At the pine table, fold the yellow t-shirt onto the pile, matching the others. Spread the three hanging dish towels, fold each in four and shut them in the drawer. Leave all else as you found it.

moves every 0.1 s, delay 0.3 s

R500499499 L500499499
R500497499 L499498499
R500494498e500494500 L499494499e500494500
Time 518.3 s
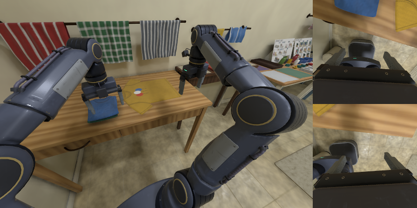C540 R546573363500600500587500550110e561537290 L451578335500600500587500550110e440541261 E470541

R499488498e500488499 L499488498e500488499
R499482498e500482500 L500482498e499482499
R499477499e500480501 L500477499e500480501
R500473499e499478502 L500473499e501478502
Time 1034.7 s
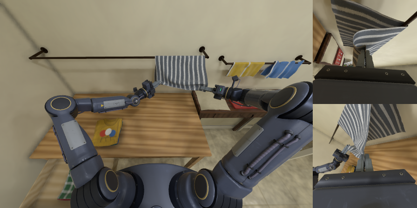C548 R574607379427528562561567542002e586543286 L509609399569496572486401508002e407581315 E500549

R500483489492502502500 L495476478497499507500e518452464
R500482488492503502500 L496477478497499507500e518458463
R499482489493503501500 L496478479497499506500e517465463
R499481489493503501500 L497477480497499505500e515471464
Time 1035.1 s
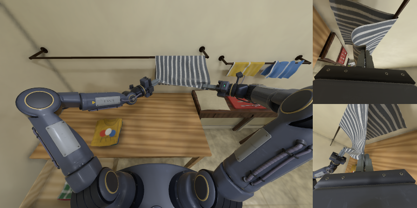C548 R574599375428534560561573532002e585540279 L506599390568507573496401513002e411561303 E500549

R499481488493503502500 L497477479498499504500e512476465
R499480487493504502500 L497478479498500503500e508481467
R499480486493504502500 L497478479498500504500e503486468
R498479486493504501500 L498478479498500504500e499491470
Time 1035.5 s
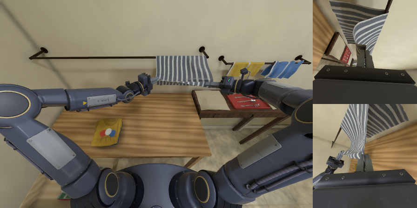C548 R574593371429538560560576523002e583537272 L505591382566515574504401516002e418545288 E500549

R498478485493504501500 L498477478498500504500e497494471
R498477485493504502500 L498477478498500504500e494496474
R498478485493504502500 L498478479499499504500e491499479
R498479486493504501500 L498479481499499503500e489502483
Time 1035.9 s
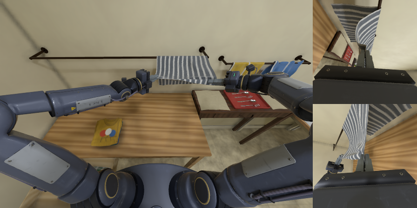C548 R574584366432543559559580510002e583535263 L504581373565521573509402520002e420539274 E500549

R498479485494503501500 L499480481498500503500e488504486
R498478485494503502500 L498479481498500503500
R498478484493504502500 L499479479498501503500
R498477483493504502500 L499477478499500504500e485507491
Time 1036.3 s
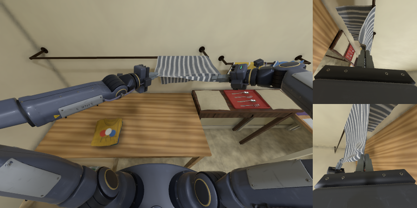C548 R573576361434547559558582499002e583534254 L504573366563526573514403522002e417538264 E500549

R498477482493504501500 L499476477499500504500e484509495
R498477483494504501500 L499476478499500503500e485509497
R499477483495503501500 L499477478499500502500e486508499
R499478483496503502500 L499477478499500501500e488508501
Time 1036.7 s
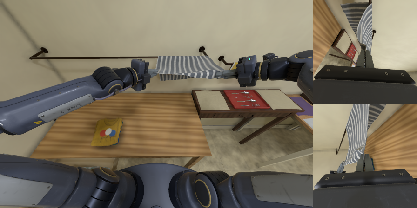C548 R573566354436551557555583487002e583535247 L503564357561531573519405525002e412540259 E500549

R500478482497503502500 L499477478499500501500e489507501
R499479481497503501500 L499478478499501501500e490508505
R500478481498502501500 L499477478499500501500e490508509
R499478481497502501500 L499477478499500501500e492508512
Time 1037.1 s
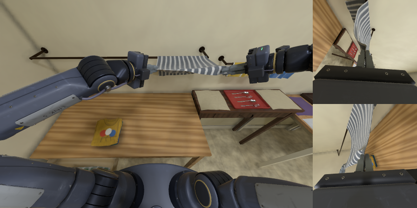C548 R572557347438555556553582478002e584536241 L503555348560534572522406526002e406544258 E500549

R500478481497503502500 L499478478499500501500e495506512
R500477480497503501500 L499478478499500501500e497504513
R500477480498503501500 L499477478499500501500e499503513
R499478480498503501500 L500478479498500501500e502501512
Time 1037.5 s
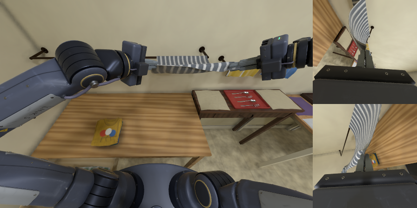C548 R572548340439556556550582473002e584537236 L502545340559536572523407528002e402547262 E500549

R500478479498503502500 L499477479e503500511
R500478479497502502500e503503493 L499477478499500501500e505498511
R500478479497502501500 L499478478499500501500e506497509
R500477479497503501500 L499478478499500501500e508496509
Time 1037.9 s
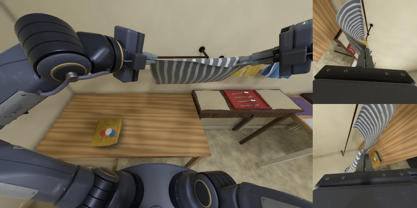C548 R572539332440557557548582468002e584538231 L502536331559538571525408530002e401548267 E500549

R500477479497503501500 L499478479499500501500e510495507
R499479479498503501500 L499478480499500501500e511494505
R500482481498502501500 L500481482e510494504
R500485485498502501500 L500485485500500501500e508495502
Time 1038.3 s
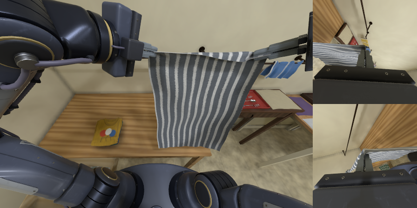C548 R572531324441558557545582463002e585539229 L502527323559540570526408531002e404548271 E500549

R500488489 L499489489
R499493494 L498494494
L499497497
R500499499 L500499499499500500500
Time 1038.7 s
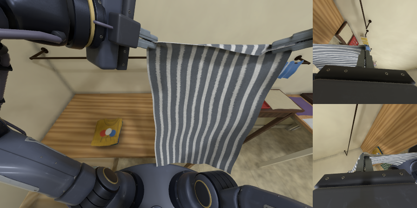C548 R572523316442559557542581459002e584539228 L502520315558541570527409532002e408545273 E500549

hold
hold
L499500499
hold
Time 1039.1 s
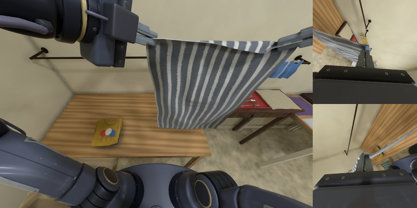C548 R572521315442559557542581459002e585539228 L502518314558542570527409532002e409544272 E500549

hold
hold
hold
hold
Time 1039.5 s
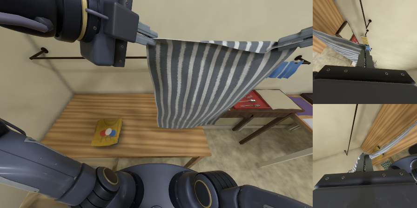C548 R572521315442559557542581459002e584539228 L502518314558542570527409533002e409544272 E500549

hold
hold
hold
hold
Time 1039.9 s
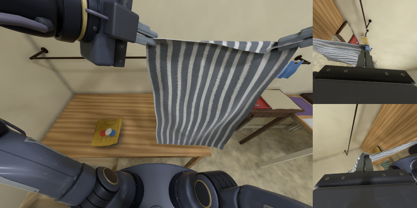C548 R572521315442559557542581459002e584539228 L502518314558542570527409533002e409544272 E500549

hold
hold
hold
hold
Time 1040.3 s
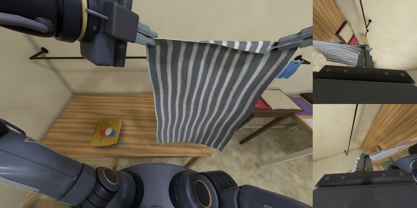C548 R572521315442559557542581459002e584539228 L502518314558542570527409533002e409544272 E500549

hold
hold
R501500500499502500500 L500500505
R502501501498503500500 L502501511501500500500
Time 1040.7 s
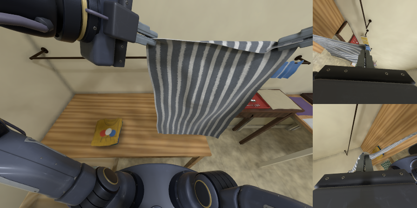C548 R572521315442559557542581459002e584539228 L502518314558542570527409533002e409544272 E500549

R503503502498504499500 L505501518
R504504503498504498500 L506502523501500499500
R506505503497505498500 L508503526502500498500
R506505503497506498500 L509504527e504497498
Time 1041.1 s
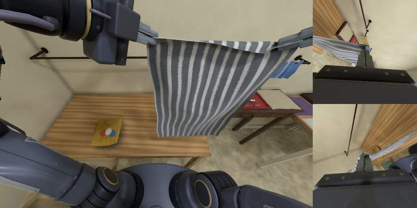C548 R573521315443559557541580457002e584539228 L502518316558542570527409532002e409544272 E500549

R505506503497506498500 L510504528502500499500e507495496
R505506502497506498500 L511504528e508494496
R505507502496506498500 L512505527502500498500e509494498
R505506502496506498500 L512505526
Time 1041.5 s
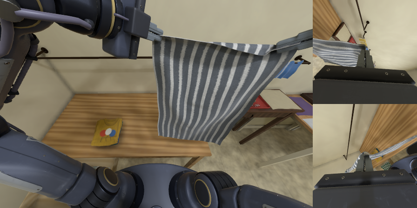C548 R575523316448562558540578452002e584539228 L505519325559540570526408531002e410543272 E500549

R505507502497506498500 L512505525502500499500
R505507502497506498500 L513505524502500499500
R504508502497506498500 L513506524502500498500
R504508502496507498500 L514506524
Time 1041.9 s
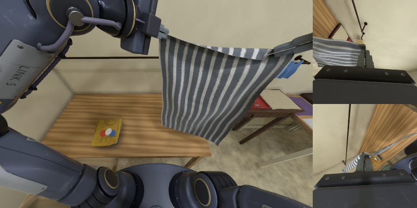C548 R577526318456567559538574444002e583538228 L510522339559538571524407529002e414541271 E500549

R504508502496507499500 L514507523501501499500
R504508501496507499500 L515507521502502499500
R504510501496507498500 L515508521502502498500
R504511500495508498500 L516509521502502498500
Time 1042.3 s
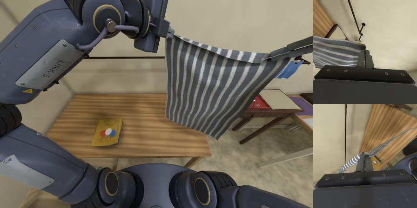C548 R579529319462570560535571439002e582538227 L515524348560535572523406527002e418540277 E500549

R504511501495508499500 L517510520502503498500
R504512501494508499500 L519511520502503498500
R504513501494507498500 L519512520502503499500
R504514500495507498500 L520512519502503499500
